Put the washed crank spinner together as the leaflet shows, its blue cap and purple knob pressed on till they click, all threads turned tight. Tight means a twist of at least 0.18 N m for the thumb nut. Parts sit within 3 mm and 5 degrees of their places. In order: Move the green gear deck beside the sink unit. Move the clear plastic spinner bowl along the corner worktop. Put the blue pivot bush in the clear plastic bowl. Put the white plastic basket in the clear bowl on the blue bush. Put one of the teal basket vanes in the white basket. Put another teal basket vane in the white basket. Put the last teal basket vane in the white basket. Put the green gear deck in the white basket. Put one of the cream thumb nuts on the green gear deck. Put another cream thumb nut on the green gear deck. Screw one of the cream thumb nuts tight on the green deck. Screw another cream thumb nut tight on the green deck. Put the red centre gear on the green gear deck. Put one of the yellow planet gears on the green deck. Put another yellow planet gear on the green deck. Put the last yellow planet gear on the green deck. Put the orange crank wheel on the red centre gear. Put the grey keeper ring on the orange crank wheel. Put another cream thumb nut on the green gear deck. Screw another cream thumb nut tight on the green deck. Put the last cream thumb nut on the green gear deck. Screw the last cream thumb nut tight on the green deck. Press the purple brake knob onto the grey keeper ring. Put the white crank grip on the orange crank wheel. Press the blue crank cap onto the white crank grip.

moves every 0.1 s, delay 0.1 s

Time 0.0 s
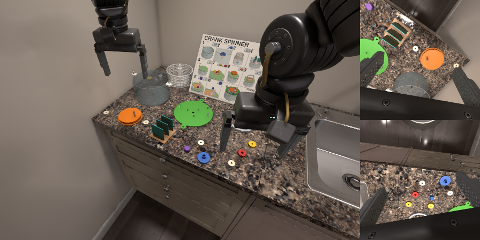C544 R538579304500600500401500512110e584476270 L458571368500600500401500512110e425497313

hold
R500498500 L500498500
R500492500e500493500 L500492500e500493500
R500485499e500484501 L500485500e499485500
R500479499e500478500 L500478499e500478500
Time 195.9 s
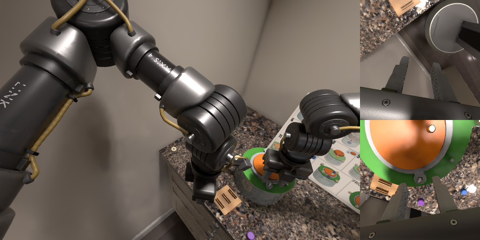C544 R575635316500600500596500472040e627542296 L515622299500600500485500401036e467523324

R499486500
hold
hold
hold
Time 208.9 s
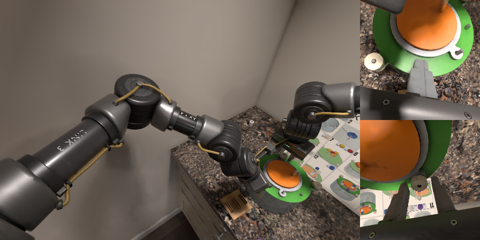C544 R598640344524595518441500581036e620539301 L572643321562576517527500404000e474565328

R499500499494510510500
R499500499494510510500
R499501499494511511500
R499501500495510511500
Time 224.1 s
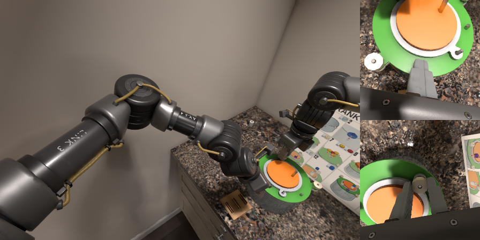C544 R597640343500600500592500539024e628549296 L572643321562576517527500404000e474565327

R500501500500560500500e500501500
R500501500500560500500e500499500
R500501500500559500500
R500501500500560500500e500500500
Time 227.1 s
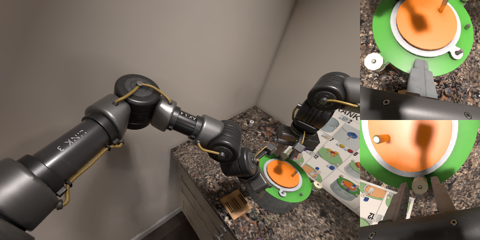C544 R597640343500600500403500524036e628549296 L572643321562576517527500404000e474565328

R500500500500440500500
R500500500500441500500e497489501
R499500500500440500500
R499499500500440500500
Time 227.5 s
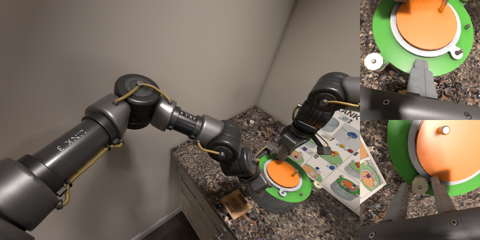C544 R597640343500600500419500442036e627545297 L572643321562576517527500404000e474565328

R500500500500440500500
R501500501500440500500
R500500501500441500500
R500500500500441500500e500501500
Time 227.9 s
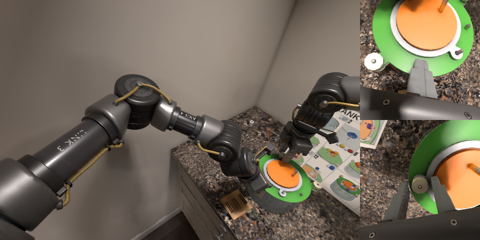C544 R597640343500600500493500400036e625541297 L572643321562576517527500404000e474565328

R500500500500441500500
R501500500500440500500e502503499
R500500500500441500500
R500500500500441500500e499501501
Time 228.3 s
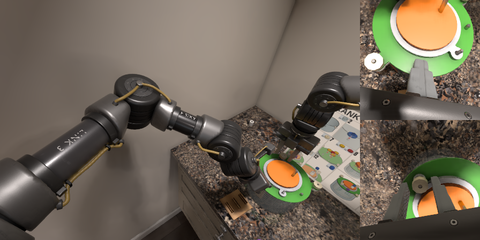C544 R597640343500600500572500430036e625541297 L572643321562576517527500404000e474565328

R500500501500440500500e500500500
R500500500500440500500e502503499
R500500500500440500500
R500500500500440500500e500499500
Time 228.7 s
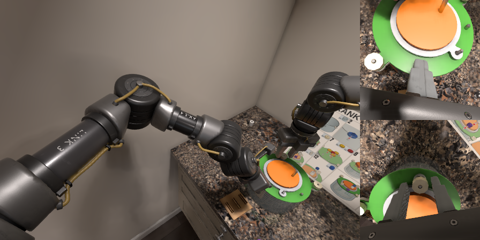C544 R597640343500600500599500510036e625541297 L572643321562576517527500404000e474565327

R500500501500441500500e502502499
R500500500500441500500
R500500500500440500500e501500499
R500500500500440500500
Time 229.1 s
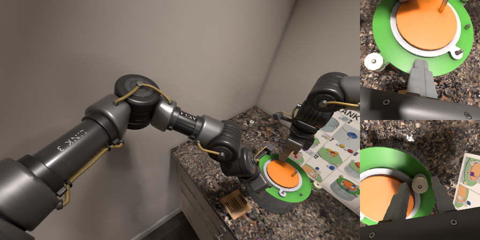C544 R597640343500600500557500582036e625541297 L572643321562576517527500404000e474565327

R500501500500440500500
R500500501500440500500e500500500
R500499501500445500464
R500500500499465500500
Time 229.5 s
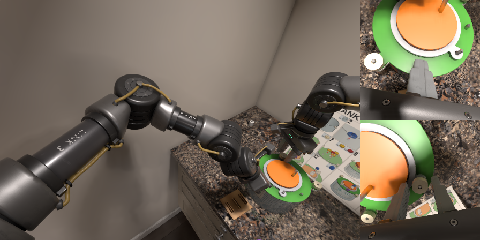C544 R597640343500600500474500596036e625540297 L572643321562576517527500404000e474565328

R500500500499486500500
hold
R500500500500504500500
R500500500501525500500
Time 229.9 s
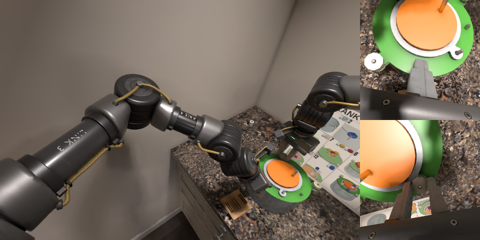C544 R597640343500600500454500589024e625540298 L572643321562576517527500404000e474565328

R500500500500547500500
R500500500500557500500
R500500500500559500500
R500500500500560500500
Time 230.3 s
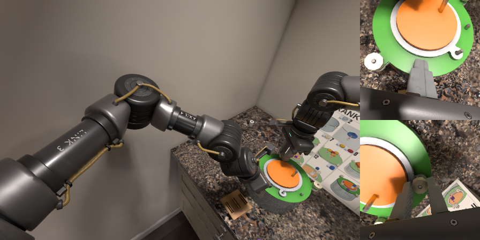C544 R597640343500600500518500598024e626543297 L572643321562576517527500404000e474565327

R500500500501560500500
R500500500501559500500e502507499
R500500500500559500500
R500500500500560500500e500500500
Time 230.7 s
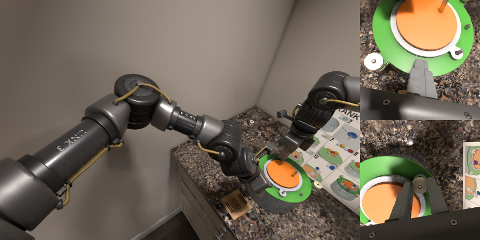C544 R597640343500600500587500550024e628547296 L572643321562576517527500404000e474565327

R500500500500560500500
R500500500500559500500e500501500
R499500500500560500500e500499500
R499500500500559500500
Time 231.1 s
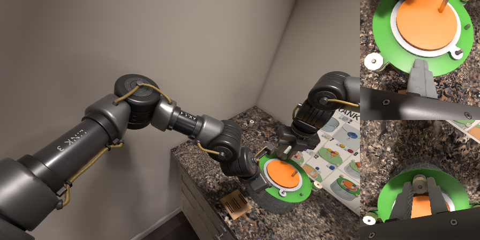C544 R597640343500600500594500465024e628548296 L572643321562576517527500404000e474565328

R499500500500560500500e500501500
R499500500500560500500e500499500
R499500500500559500500
R499500500500560500500e500498500
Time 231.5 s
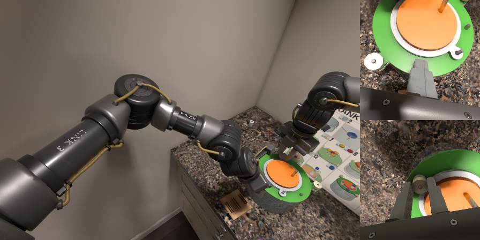C544 R597640343500600500534500406024e628548296 L572643321562576517527500404000e474565328

R499500500500560500500
R499500500500560500500e500498500
R499500500500559501500e498498501
R499500500500559501500
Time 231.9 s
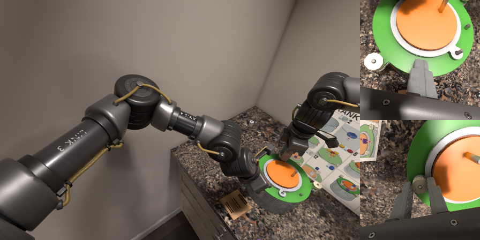C544 R597641343501600500450500413024e628549296 L572644321562576517527500404000e474565327

R499500501500560500500e500500500
R499500501500560500500e500498500
R499500501500559500500
R499500501501560500500e500502500
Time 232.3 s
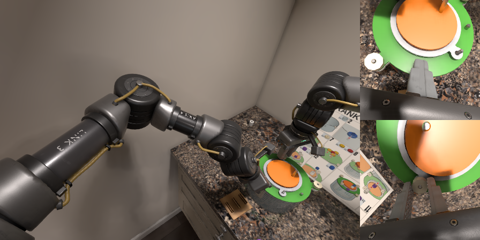C544 R597640343501600500402501482024e628548297 L572643321562576518527500404000e474565328

R500500501501556500500e501499499
R500500501500536500500
R500500501500514500500
hold
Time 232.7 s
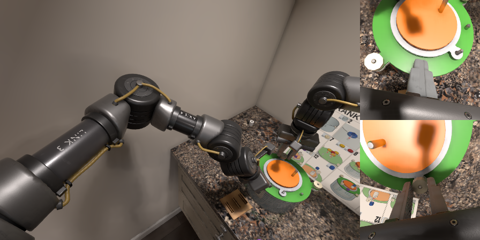C544 R597640343500600500410501545024e628549297 L572643321562576518527500404000e474565328

hold
hold
R500500501500500500512
hold
hold
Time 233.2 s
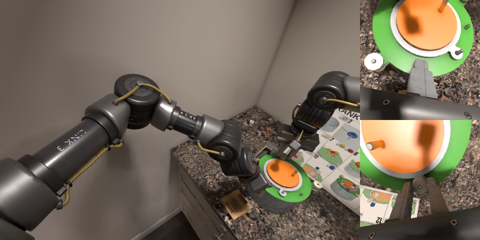C544 R597640343500600500411500545031e628549297 L572643321562576518527500404000e474565328

hold
R500500500500495500500
R500500500500475500500
R500500500500454500500e499492500
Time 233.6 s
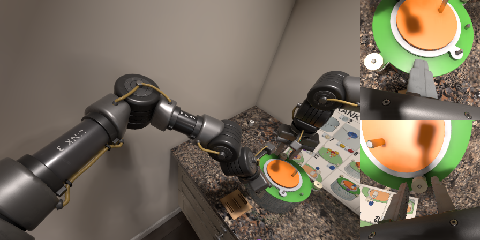C544 R597640343500600500408500539036e628549296 L572643321562576517527500404000e474565328

R500500500500444500500
R500500500500441500500e497489501
R500500500500440500500
R500500500500440500500
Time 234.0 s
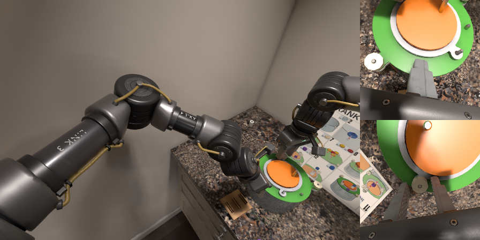C544 R597640343500600500409500459036e627545297 L572643321562576517527500404000e474565328

R500500500500441500500e495489502
R500500500500440500500
R500500500500440500500e499496500
R500500500500441500500
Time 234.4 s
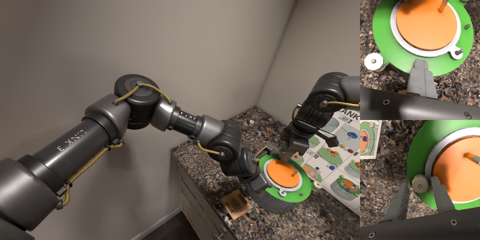C544 R597640343500600500472500404036e625541297 L572643321562576517527500404000e474565328

R501500500500441500500e501503500
R500500500500440500500
R500500500500441500500e500501500
R500500501500441500500
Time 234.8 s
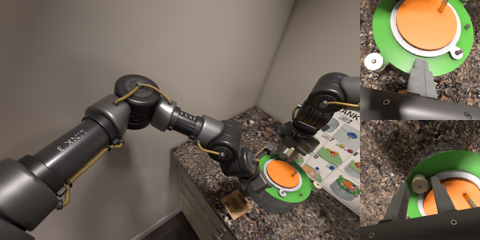C544 R597640343500600500555500417036e626541297 L572644321562576517527500404000e474565328

R500500500500440500500e500500500
R500500500500440500500e500500500
R500500500500441500500e501503500
R500500500500440500500
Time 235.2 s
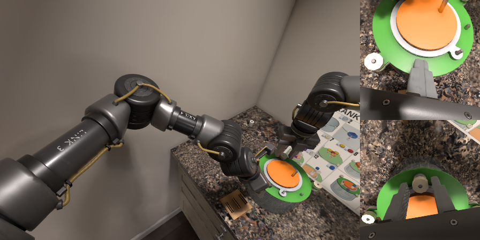C544 R597640343500600500599500489036e625541297 L572643321562576517527500404000e474565328

R500500500500441500500e500499500
R500500501500440500500e502503499
R501500500500440500500
R500500500500440500500e501500499
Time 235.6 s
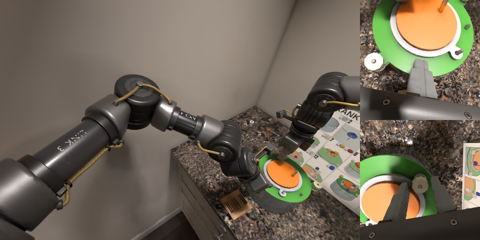C544 R597640343500600500573500569036e626542297 L572643321562576517527500404000e474565328

R499500500500440500500
R500500500500441500500e500500500
R500500501500440500500
R500500500500445500464
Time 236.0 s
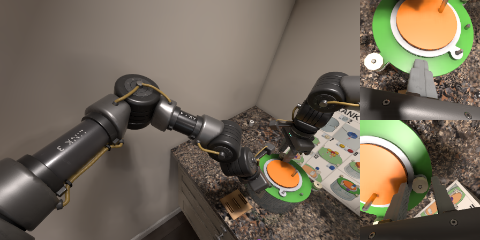C544 R597640343500600500494500600036e625541297 L572643321562576517527500404000e474565328

R500500500500464500500
hold
hold
R500500500499504500500
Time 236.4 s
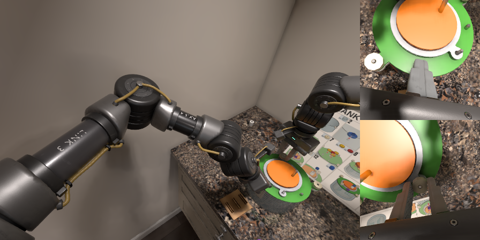C544 R597640343500600500453500589024e625539298 L572643321562576517527500404000e474565328

R500500500500524500500
R500500500500545500500
R501500500500556500500
R501500500500559500500
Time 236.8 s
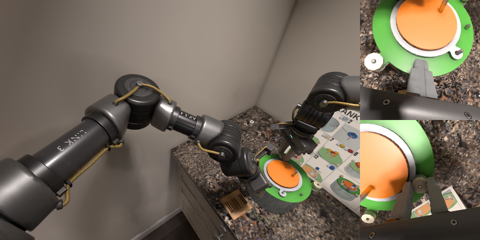C544 R597640343500600500495500600024e625541297 L572643321562576517527500404000e474565327

R500500500500559500500
R500500500500558500500
R500500500500558500500
R500501500500559500500
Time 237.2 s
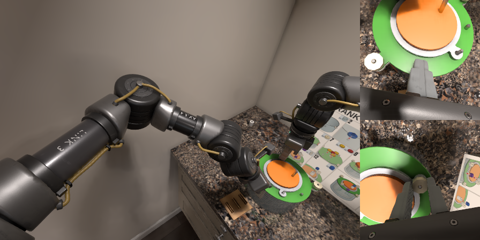C544 R597640343500600500572500570024e627546297 L572643321562576517527500404000e474565327

R500501500500559500500e502503499
R500501499500558500500e501498499
R499501499500558500500
R499501499500558500500e500500500
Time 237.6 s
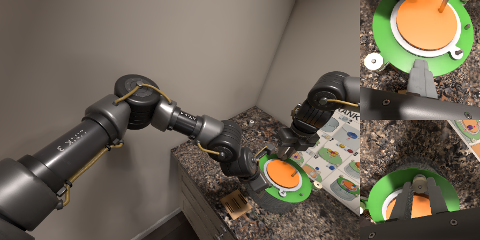C544 R598640343500600500600500491024e628548296 L572643321562576517527500404000e474565328

R499501499500559500500
R499501499500558500500e500500500
R499501500500558501500e498497501
R499501500500558501500
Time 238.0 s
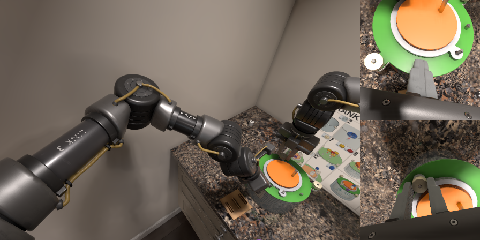C544 R597640343500600501559500420023e628548296 L572643321562576518527500404000e474565328

R500501500500559500500e499500501
R500501500500559500500
R500501500500560500500e499502501
R500501500500560501500e498497501
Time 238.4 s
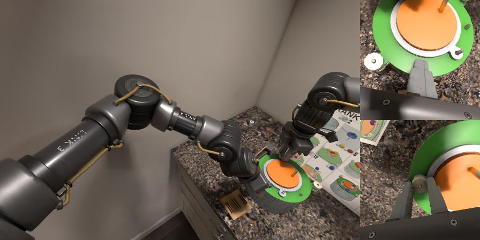C544 R597640343501600501479501402023e628548296 L572644321562576517527500404000e474565328

R500501500500560501500
R500501500500556500500e499503501
R500501500499536500500
R500500500499515501500
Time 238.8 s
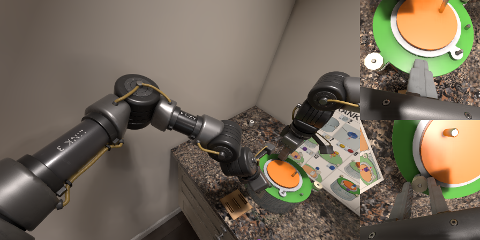C544 R597640343501600500416501446025e628548296 L572643321562576517527500404000e474565328

hold
hold
R500500500500522500500e500499500
R500500500500544500500e498496501
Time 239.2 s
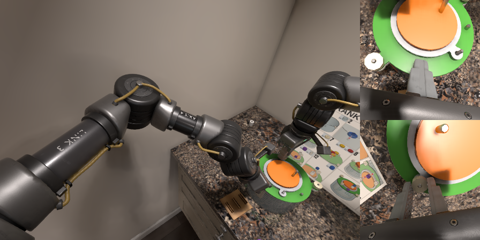C544 R597640343500600500411500454024e628548296 L572643321562576517527500404000e474565328

R500500500500553500500
R499500500500552500500
R499500500500534500500
hold
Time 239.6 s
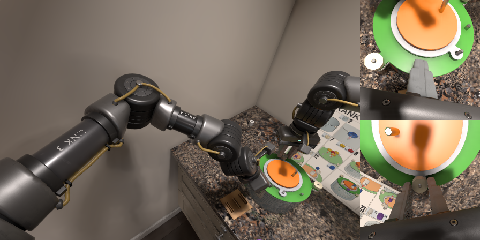C544 R597640343501600500403501523024e628549296 L572643321562576517527500404000e474565328

hold
hold
R499500500500500500511
hold
hold
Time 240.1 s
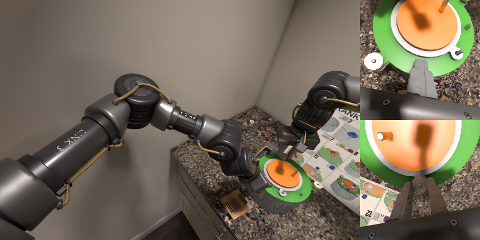C544 R597640343501600500404501528029e628549296 L572643321562576517527500404000e474565328

hold
R500496500500500500506 L498496499
R500488500e501488498 L495486498499501502500
R500481501e499479498 L482477494498500506500
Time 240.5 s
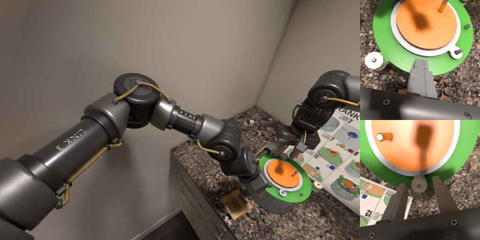C544 R597639343500600500404501528040e628549296 L571642320562577517526500404000e473564327

R499478500e498478498 L462477486497500513500
R499483499e499486498 L448480480496500518500
Re500493498 L441482478495500520500e494456499
L440484478494500521500
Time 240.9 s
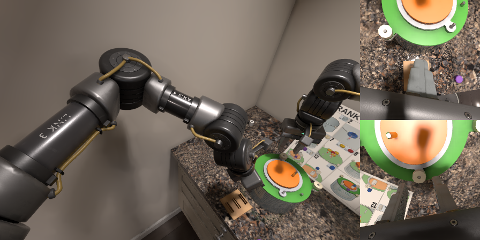C544 R597631343500600500404500528040e628542295 L555633314546588513526500403000e471551329

L440485478494500522500
L440485478494500522500
L438484478495500521500
R499499499 L446485480495500519500
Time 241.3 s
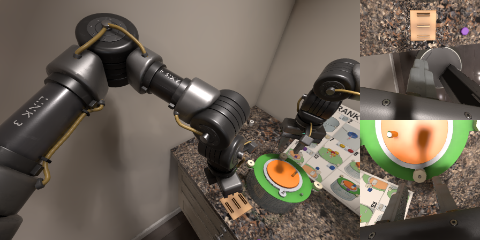C544 R597632343500600500404501528040e627541295 L530626305518598505526500403000e468536327

L458488485496500515500
L474492490497500510500
L488497496
hold
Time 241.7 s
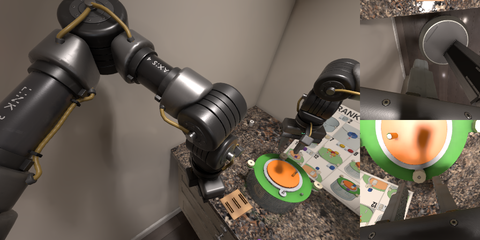C544 R597631343501600500404501528040e628541295 L515622299501600500526500403000e466528326

hold
L500500499
B500500497
B500500487
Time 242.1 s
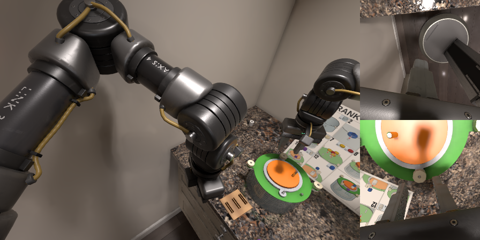C544 R597632343501600500404501528040e628541295 L515622299500600500526500403000e465528326

B500500472
R502500499 B500500457
B500500445
R503500498 B500500437
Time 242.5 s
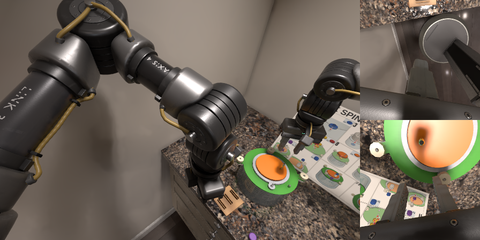C544 R598631343501600500404501528040e627541297 L515622299500600500526500403000e464528325

R502500498 L502499499 B500500430
Le502496498 B500500429
B500500429
B500500431
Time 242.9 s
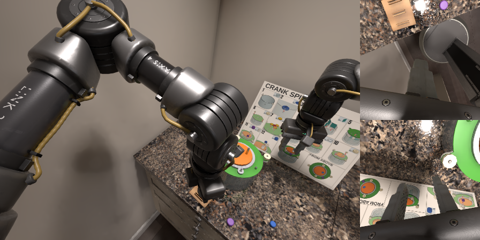C544 R598632343500600500404500528040e626541298 L515622299500600500526500403000e463528325

B500500437
B500500446
B500500458
R498499501 L498500500 B500500473
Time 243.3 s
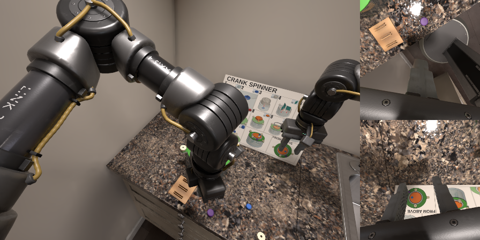C544 R598632343500600500404500528040e626542297 L515622299500600500526500403000e464527325

R497499501500500500500 B500500487
R496500502 L496500501
hold
hold
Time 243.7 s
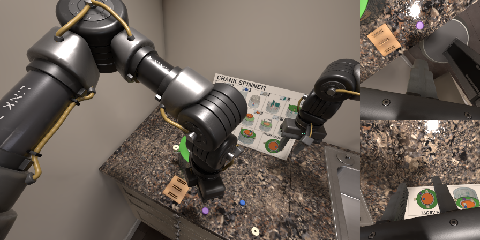C544 R597632343500600500404500528040e628542295 L515622299500600500526500403000e466527326

hold
hold
R496503493502489500500
R490506487504477499500
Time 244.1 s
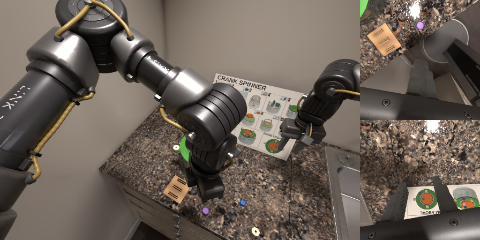C544 R597632343500600500404500527040e628542295 L514622299500600500526500403000e465527326

R486509481506466500500
R483511476507459500500
R482512473507455502500e516504484
R481512474507455503500e517505483
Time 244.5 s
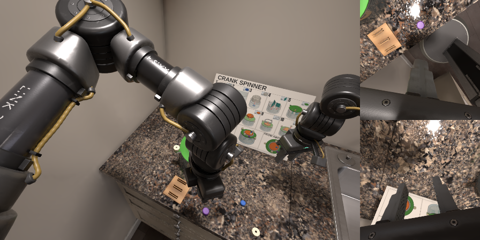C544 R591636334498600509403500475040e633543291 L515622299500600500526500403000e466527326

R481512474507455504500e515509484
R480513473506455505500e515512484
R479513472505454507500e514513484
R479512471504454507500
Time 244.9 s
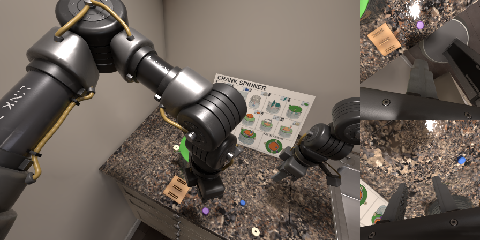C544 R583642323484598512439500420040e639547284 L515622299500600500526500403000e466527326

R480511470502455507500
R480512470501454508500
R481512470500454508500
R481512469499454508500e493508511
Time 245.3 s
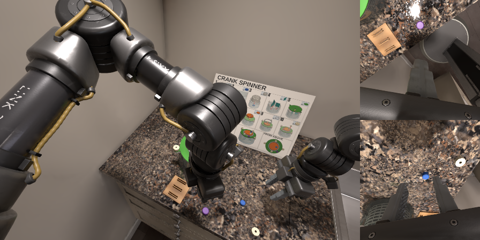C544 R575647310469595499502500400040e642552281 L514622299500600500526500403000e465527326

R482512468498455508500e485504518
R483512468497455507500
R483511467495454506500
R485510469494456506500
